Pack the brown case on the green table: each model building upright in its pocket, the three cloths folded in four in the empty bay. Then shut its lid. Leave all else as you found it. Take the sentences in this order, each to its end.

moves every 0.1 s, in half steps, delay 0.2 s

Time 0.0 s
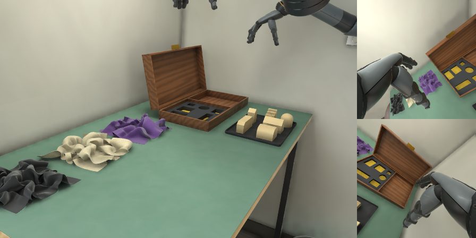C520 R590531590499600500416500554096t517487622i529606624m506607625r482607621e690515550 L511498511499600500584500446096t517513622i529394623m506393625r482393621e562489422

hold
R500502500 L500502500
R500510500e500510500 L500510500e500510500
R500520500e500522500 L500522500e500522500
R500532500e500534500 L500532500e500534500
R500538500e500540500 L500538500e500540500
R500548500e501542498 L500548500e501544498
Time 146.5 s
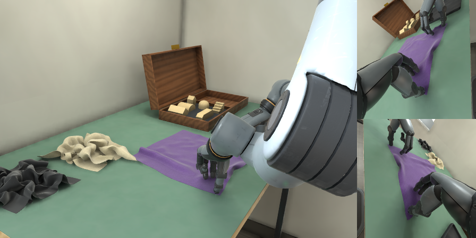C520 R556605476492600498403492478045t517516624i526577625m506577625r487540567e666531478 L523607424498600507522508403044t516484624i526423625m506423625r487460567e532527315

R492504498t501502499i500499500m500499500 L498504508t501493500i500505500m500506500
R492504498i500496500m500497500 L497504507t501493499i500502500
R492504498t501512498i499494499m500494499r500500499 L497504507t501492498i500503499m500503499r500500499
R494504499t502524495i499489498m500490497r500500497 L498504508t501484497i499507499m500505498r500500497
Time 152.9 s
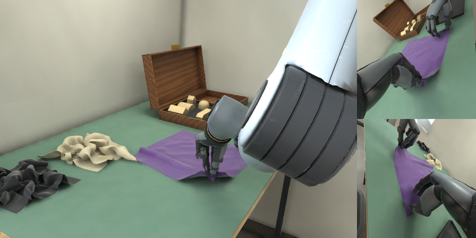C520 R558605477488599497403488478033t517522623i526571625m506571625r487540566e669529479 L522600428499600505522505403000t516462625i524449625m506450626r486457556e527526317

R500502500
R500504500
R500506500
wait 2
Rt500501501
hold
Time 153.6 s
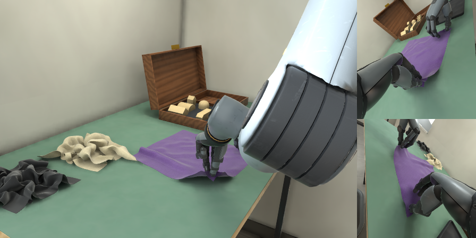C520 R558605477489599497403488478033t517522623i526571625m506571625r487540566e669529479 L522600428499600505522505403000t516462625i524449625m506450626r486457556e527526317

Rt500502501
hold
R500506500
hold
Rt500501499
hold
R498506499
R496504500
R492504498t500502500
R490504498t500503500
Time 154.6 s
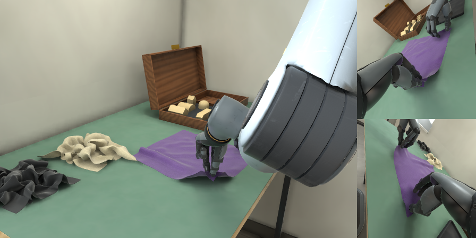C520 R558605477489599498403489478033t517522624i526571625m506571625r487540566e669529479 L522600428499600505522505403000t516462625i524449625m506450626r486457556e527526317

R490504498
R490504498t501505499
R490504498
R490504498t501505499
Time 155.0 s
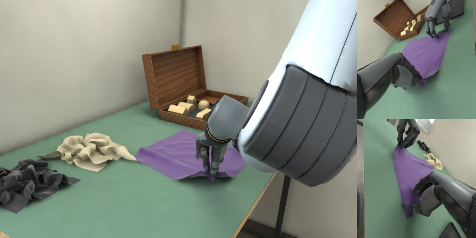C520 R556605477489599498403489478035t516520624i526571625m506571625r487540566e667530479 L522600428499600505522505403000t516462625i524449625m506450626r486457556e527526317

R492502498
R492502498
R490502498t500502500
R490502498
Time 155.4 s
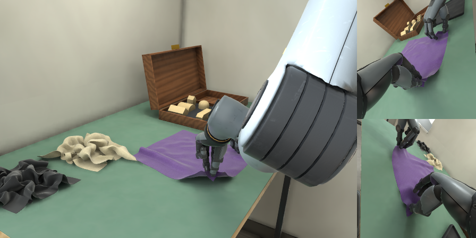C520 R554605476489599497403489478031t517524623i526571625m506571625r487540566e666531479 L522600428499600505522505403000t516462625i524449625m506450626r486457556e527526317

R492504498
Rt500502500
hold
Rt500502500
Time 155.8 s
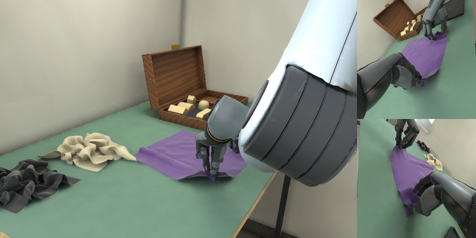C520 R553605476489599497403489478032t517523623i526571625m506571625r487540566e665533479 L522600428499600505522505403000t516462625i524449625m506450626r486457556e527526317

hold
R497504501500500500500
R497504501502500496500
R497506501503500495500
R496504498501500494500t500502500
R498504499501500494500
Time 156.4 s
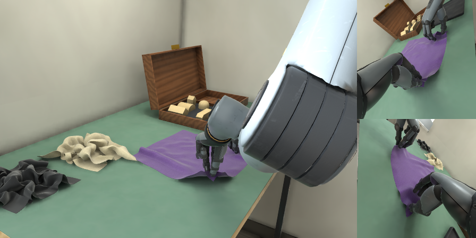C520 R553605476491600498403491478032t517523623i526571625m506571625r487540566e664533478 L522600428499600505522505403000t516462625i524449625m506450626r486457556e527526317

R497504501
hold
hold
hold
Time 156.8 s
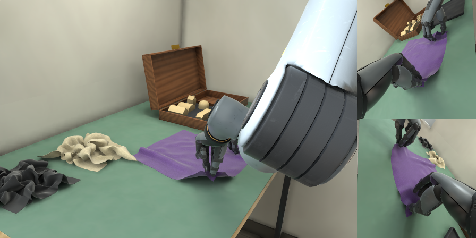C520 R552606476495600499403495478032t517523624i526571625m506571625r487540566e663534478 L522600428499600505522505403000t516462625i524449625m506450626r486457556e527526317

hold
R498506499501498498500
Rt499502500
R499504502501500498500
R499504502
hold
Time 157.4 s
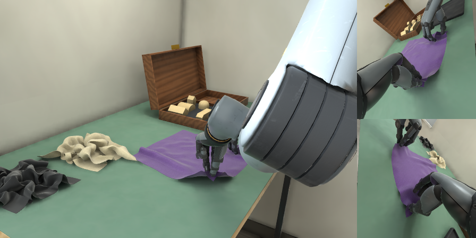C520 R552606476496600499403496477033t517522624i526571625m506571625r487540566e662535479 L522600428499600505522505403000t516462625i524449625m506450626r486457556e527526317

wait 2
R499504502500500500500
hold
R499506502501500498500
hold
R499504502
